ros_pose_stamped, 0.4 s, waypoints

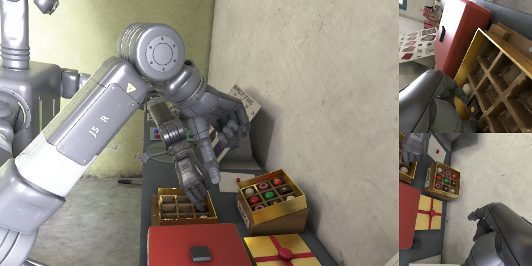R 499 -422 327, 44 -29 -85, 56 83 0, 72, tips 15 -12 123, 16 105 124, 6 44 75, -10 40 66, -21 39 60. L 523 -131 47, 50 -4 -87, 3 100 -2, 17, tips 15 -25 124, 15 -69 126, 7 -45 65, -10 -42 57, -22 -41 52. Base. Camera 362 -855 542, 18 92 -35, 98 -16 8
right_pose: {position: {x: 0.4992, y: -0.4220, z: 0.3274}, orientation: {x: 0.281, y: 0.920, z: -0.078, w: 0.261}}
right_gripper: {position: 0.0720}
right_thumb: {thumb_x: 0.0151, thumb_y: -0.0123, thumb_z: 0.1230}
right_index: {index_x: 0.0156, index_y: 0.1055, index_z: 0.1238}
right_middle: {middle_x: 0.0059, middle_y: 0.0439, middle_z: 0.0748}
right_ring: {ring_x: -0.0100, ring_y: 0.0399, ring_z: 0.0663}
right_little: {little_x: -0.0210, little_y: 0.0393, little_z: 0.0601}
left_pose: {position: {x: 0.5229, y: -0.1305, z: 0.0470}, orientation: {x: 0.013, y: 0.966, z: -0.016, w: 0.257}}
left_gripper: {position: 0.0165}
left_thumb: {thumb_x: 0.0152, thumb_y: -0.0251, thumb_z: 0.1243}
left_index: {index_x: 0.0150, index_y: -0.0685, index_z: 0.1257}
left_middle: {middle_x: 0.0067, middle_y: -0.0447, middle_z: 0.0648}
left_ring: {ring_x: -0.0099, ring_y: -0.0422, ring_z: 0.0574}
left_little: {little_x: -0.0218, little_y: -0.0413, little_z: 0.0521}
base: {forward: 0.0000, left: 0.0000, turn_left: 0.000}

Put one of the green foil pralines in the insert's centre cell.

right_pose: {position: {x: 0.4992, y: -0.4221, z: 0.3273}, orientation: {x: 0.281, y: 0.920, z: -0.078, w: 0.261}}
right_gripper: {position: 0.0719}
right_thumb: {thumb_x: 0.0149, thumb_y: -0.0120, thumb_z: 0.1231}
right_index: {index_x: 0.0158, index_y: 0.1056, index_z: 0.1242}
right_middle: {middle_x: 0.0058, middle_y: 0.0432, middle_z: 0.0750}
right_ring: {ring_x: -0.0100, ring_y: 0.0399, ring_z: 0.0661}
right_little: {little_x: -0.0216, little_y: 0.0394, little_z: 0.0606}
left_pose: {position: {x: 0.5234, y: -0.1311, z: 0.0578}, orientation: {x: 0.013, y: 0.966, z: -0.016, w: 0.258}}
left_gripper: {position: 0.0170}
left_thumb: {thumb_x: 0.0154, thumb_y: -0.0251, thumb_z: 0.1243}
left_index: {index_x: 0.0150, index_y: -0.0695, index_z: 0.1257}
left_middle: {middle_x: 0.0062, middle_y: -0.0437, middle_z: 0.0711}
left_ring: {ring_x: -0.0098, ring_y: -0.0412, ring_z: 0.0626}
left_little: {little_x: -0.0207, little_y: -0.0381, little_z: 0.0568}
base: {forward: 0.0000, left: -0.0001, turn_left: 0.000}
